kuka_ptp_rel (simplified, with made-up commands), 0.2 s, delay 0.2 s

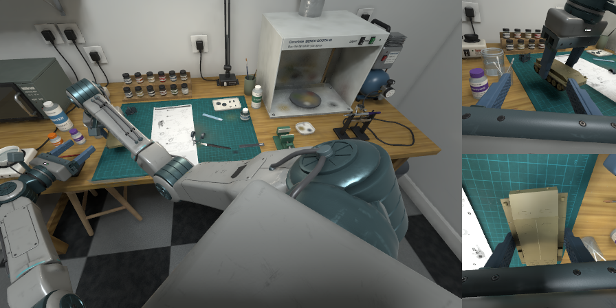R joints 51 -3 64 -12 -102 35, 787 -244 64, 22 -16 -96, 59 80 0, 67. L joints 44 -14 49 73 -61 97, 790 -121 91, 34 -94 -8, -94 -34 0, 81. Torso joints 624. Camera 104 -63 582, 41 -52 -75, -79 -61 0

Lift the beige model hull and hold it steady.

R: PTP_REL {A1 2.80, A2 -1.12, A3 -4.95, A4 -2.17, A5 0.22, A6 8.36}
R: GRIP(63.4)
